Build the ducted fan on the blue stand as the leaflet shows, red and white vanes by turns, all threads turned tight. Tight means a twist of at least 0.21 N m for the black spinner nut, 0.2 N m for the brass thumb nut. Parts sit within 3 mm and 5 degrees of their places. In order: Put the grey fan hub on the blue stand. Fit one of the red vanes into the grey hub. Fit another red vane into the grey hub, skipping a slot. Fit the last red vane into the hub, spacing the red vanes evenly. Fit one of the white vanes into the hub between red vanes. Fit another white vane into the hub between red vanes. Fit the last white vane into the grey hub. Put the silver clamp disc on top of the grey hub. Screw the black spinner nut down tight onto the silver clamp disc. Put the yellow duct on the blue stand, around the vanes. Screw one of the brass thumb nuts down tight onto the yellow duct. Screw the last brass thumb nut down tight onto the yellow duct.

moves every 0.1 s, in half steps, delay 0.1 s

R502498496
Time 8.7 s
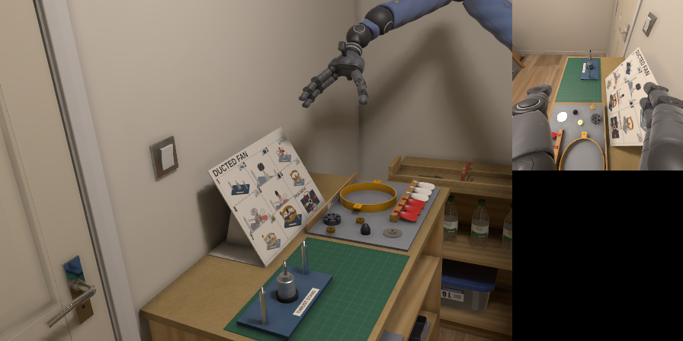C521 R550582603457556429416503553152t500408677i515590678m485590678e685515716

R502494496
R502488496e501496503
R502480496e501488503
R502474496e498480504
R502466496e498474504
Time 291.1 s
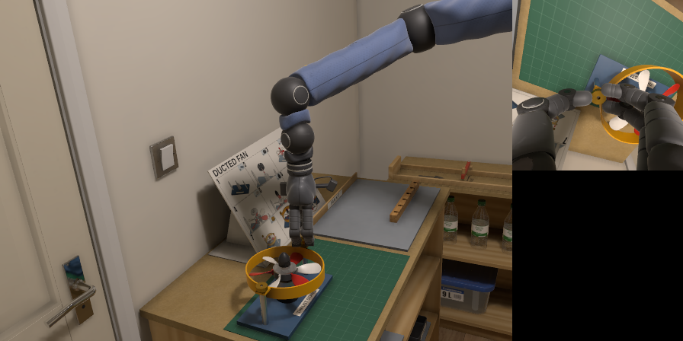C521 R517650519499600496474496403014t500480658i515514659m485519660e605536579

R497500494500598500500
R497498494500598500500
R498498495500596500500
R498498495502594501500e501520494
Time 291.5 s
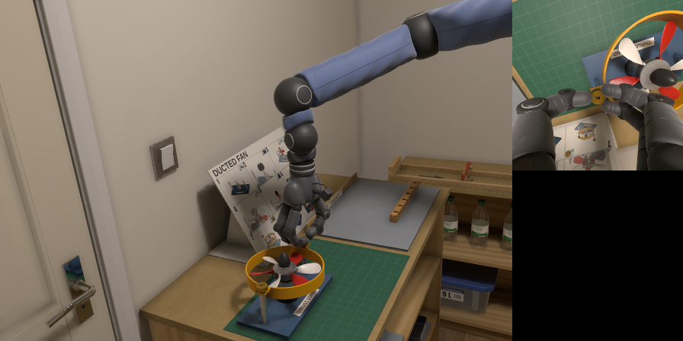C521 R517650519496600498412495452014t500480658i515514659m485518660e607542579

R498500495502594501500
R498500495501596503500
R500498496499594502500t500504499i500498499m500496498e497514494
R500498496500594500500t500501500i500499500m500499500
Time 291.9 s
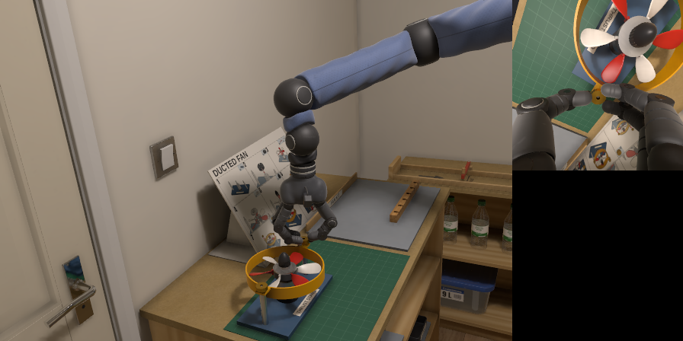C521 R517650519495600502402495519014t500480658i515514659m485518660e607546577

R500498496502594501500t500499500i500501500m500501500
R500500496502570501500t500497500i500502500m500502500
R500500496500532500500t500496500i500504500m500504500
R502498496500508500500t500495501i500506500m500505500
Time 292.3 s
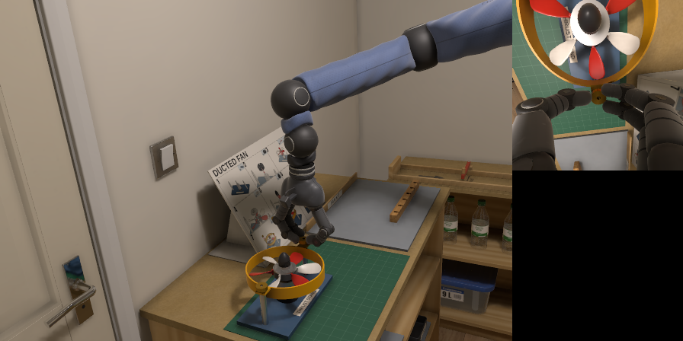C521 R516651519497600504428495569017t500478658i515515659m485520660e606548576

R502496496i500508501
hold
R500496496500478500500
R501496498500442500500
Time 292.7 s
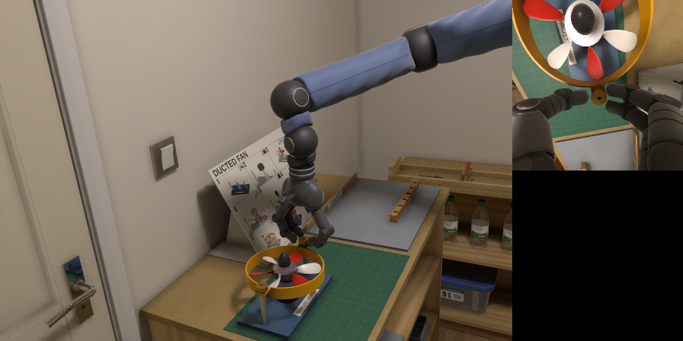C521 R516651518497600504429495570027t500474659i515523660m485524660e606548576

R503494499500416500500e510484512
R503494499500406500500
R503496499500406500500
R500496500498406499500
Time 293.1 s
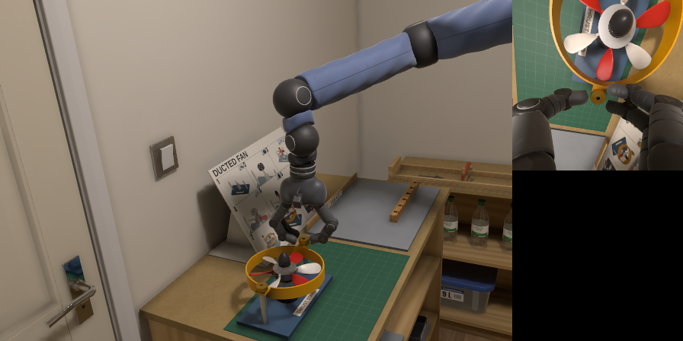C521 R517650519495600502401495515028t500474659i515524660m485524660e607545578

R500496500498406499500t500501500e503478508
R501496498500406500500
R501496498500406500500
R501498498500406500500
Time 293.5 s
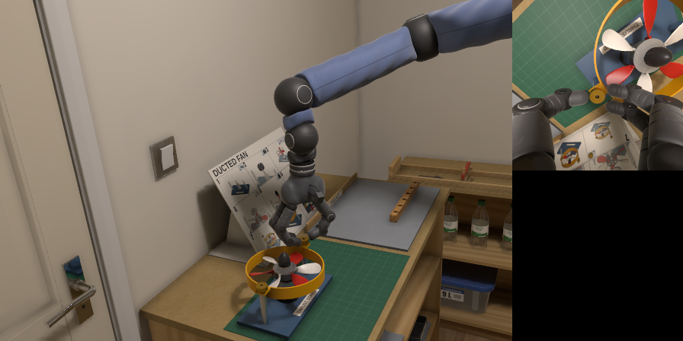C521 R516650519495600498410495456027t500475659i515524660m485524660e607541579

R498496499498406499500
R499498497500404500500e486478497
R499498497500402500500
R498496499500402500500
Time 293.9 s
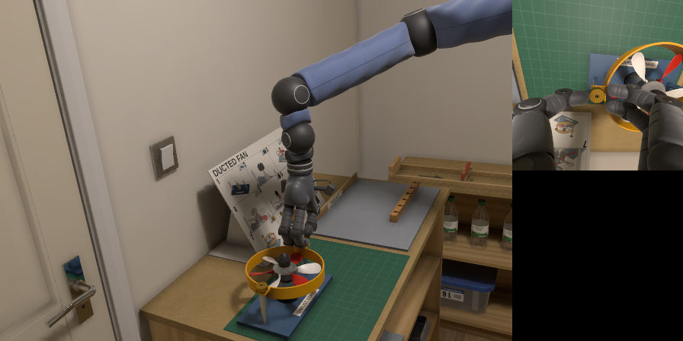C521 R516650519498600495468495405027t500475659i515524660m485524660e605536579

R501496498501402498500
R499496497500402500500e476476490
R498496495500400500500
R499498497500398500500
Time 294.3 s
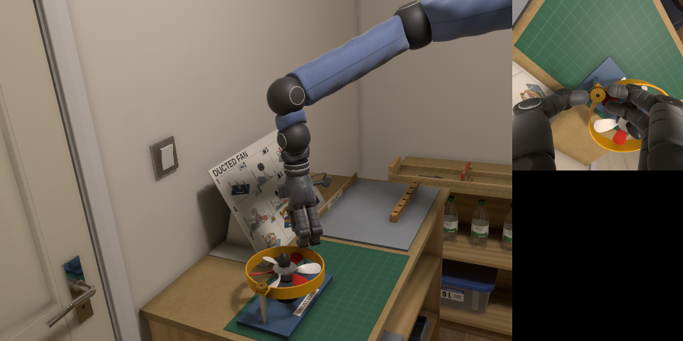C521 R516650519502600495539495408027t500475659i515524660m485524660e600531577

R502498496501398498500e476472490
R502496496501398498500
R498494495500398500500
R498496495498398499500
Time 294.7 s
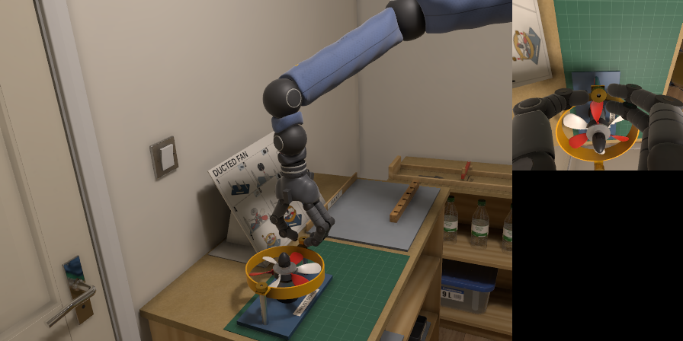C521 R516650519505600498591495460027t500475659i515524660m485524660e595525575

R502498496500398500500e478474486
R502496496500398500500
R501496494500398500500
R503500495500398500500
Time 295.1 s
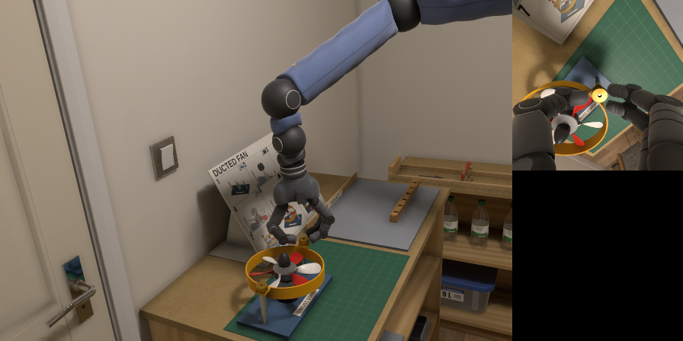C521 R515650519505600502594495533027t500475659i515524660m485524660e591519573

R502496496500398500500e486468493
R502496496500398500500
R505496496500398500500
R504496497500398500500
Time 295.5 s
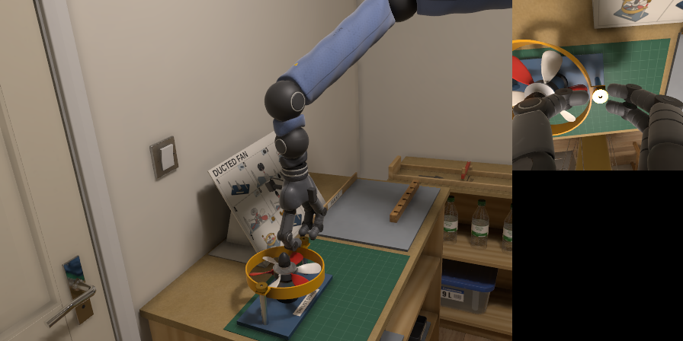C521 R516650518502600505546495589027t500475659i515524660m485524660e589512572

R504498497500398500500t500501500i500499500m500499500
R504500497501398498500t500505500i500495500m500495500e491472495
R504498497499398497500
R502498496498414499500t500504500i500495500m500495500
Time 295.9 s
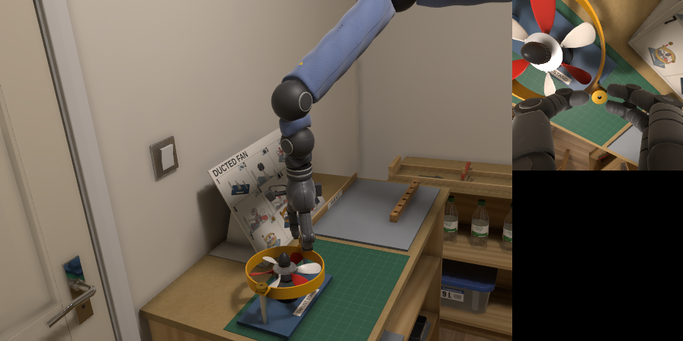C521 R516650518499600506473494596022t500478659i515521660m485522660e588505571

R504498497500452500500t500503500i500495500m500494500
Rt500503500m500500499
Rt500500498i500499499m500498498
Rt500502497i500498498m500496497
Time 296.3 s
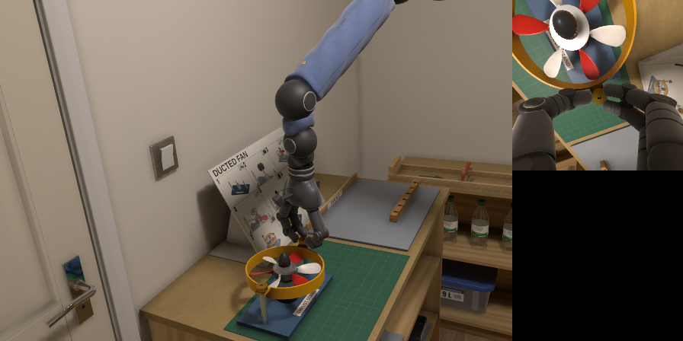C521 R516650518497600505445494583016t500480659i515517660m485519661e588504571

Rm500495498
R500496496500504500500t500503498i500497498
R500496496499534502500t500503498m500494497
R500498496499574502500t500504498i500496498e501524503
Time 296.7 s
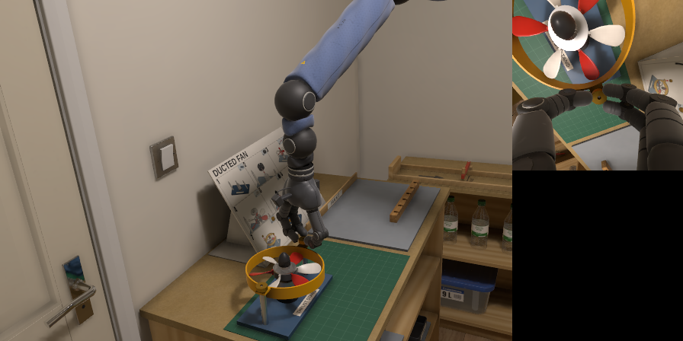C521 R516650518498600505453494588015t500481657i515516659m485520660e589505571

R499498497500596500500i500497499m500493497
R500498496500602500500
R500498496502604501500
R500498496502604501500t500503499
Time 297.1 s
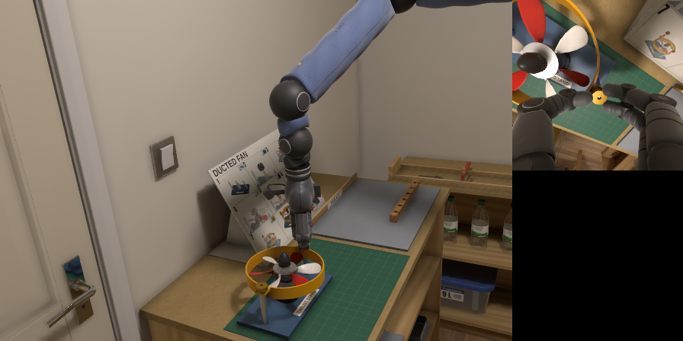C521 R516650519501600505523495597014t500481657i515516659m485520660e589511572

R500498496502604501500
R501498494500604500500e507532504
R501498494500604500500i500497498m500493496
R501498494500604500500
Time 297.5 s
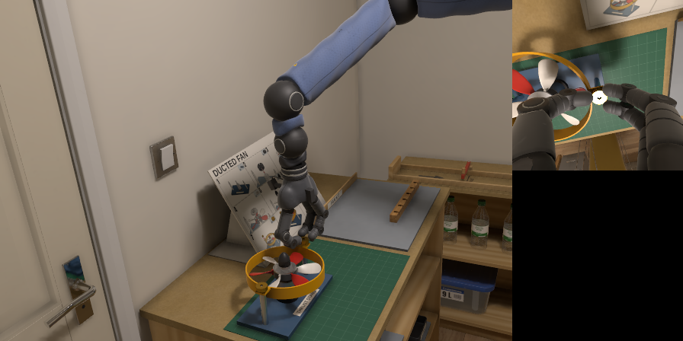C521 R516650519504600503578495562014t500481657i515517659m485520660e590516572

R501498494502604501500
R501498494502604501500
R501498494502602501500e513534505
R502498492500602500500
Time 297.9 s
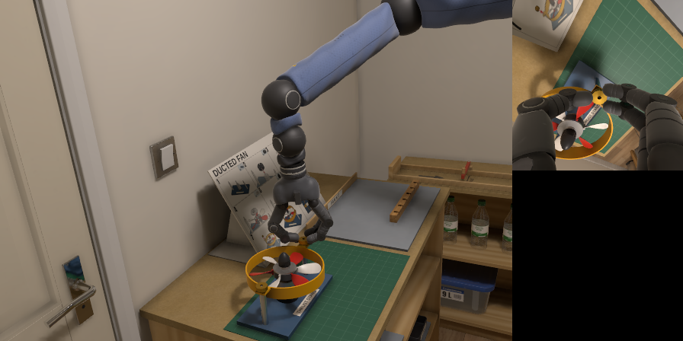C521 R516650520505600500598495483015t500481657i515517659m485520660e595524575

R500498491500604500500
R499498493500604500500e519532507
R499498493502604501500
R499498493502604501500
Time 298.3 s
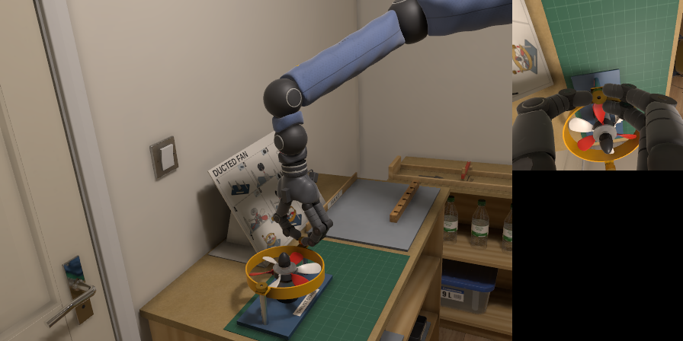C521 R516650520504600496567495426015t500481657i515517659m485519660e598529576

R499498493502602501500e520526508
R499498493500602500500
R499498493500600500500
R499498493499600502500
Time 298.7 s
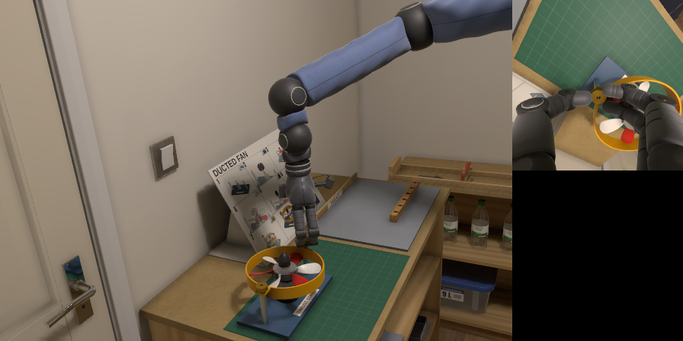C521 R517650519500600495491495401015t500480657i515516659m485518659e604536578

R499498493502600501500e516524504
R499498493500598500500
R499498493500596500500
R499498493500596500500
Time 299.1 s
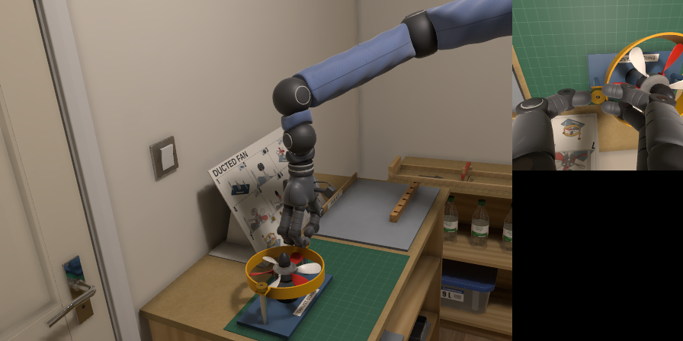C521 R517650519497600496434495425015t500479657i515516659m485517659e606539579

R501498494502596501500e504516497
R501498494502596501500
R499498493502594501500t500506498i500496499m500494498
R499498493499594502500
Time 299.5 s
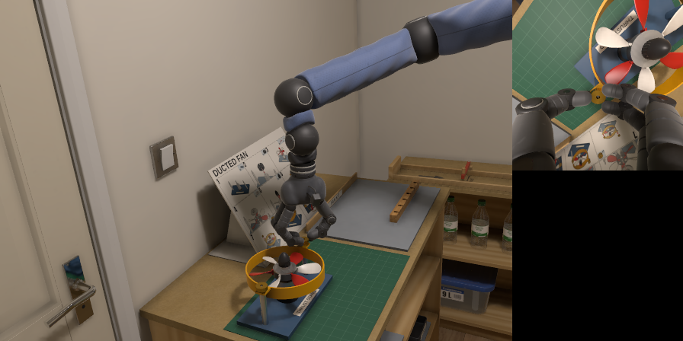C521 R517650519495600500400495493015t500479658i515516659m485517659e607544578

R499498493499594502500t500505499i500498499m500496498
R501500494500596500500t500501499i500500499m500499499e492516489
R499500493502596501500t500499500i500501500m500501500
R499500493502570501500t500497500i500502500m500502500
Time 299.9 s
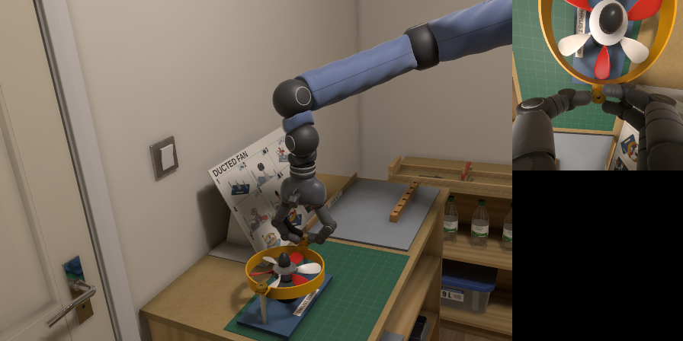C521 R516650519496600503419495559015t500479657i515516659m485519660e606548576

R501498494500534500500t500496500i500504500m500503500
Rt500495500i500505500m500503500
Rt500498500
Rt500499500m500502499
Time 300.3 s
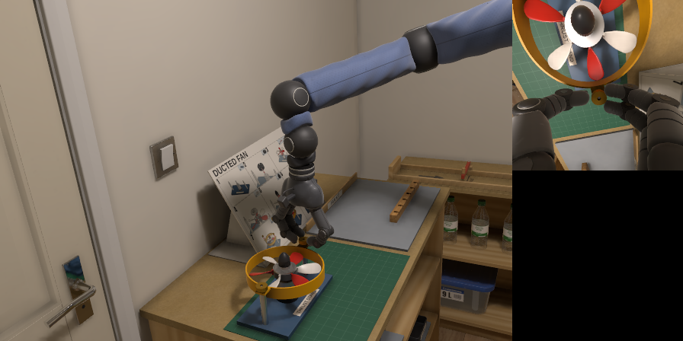C521 R516651518496600504429495570024t500475658i515521659m485522660e606549576

R501498498i500502500m500501499
Ri500502500m500501500
R501498498t500500501i500502501m500501501
Ri500502501
hold
R501498498
hold
R501498498500490500500
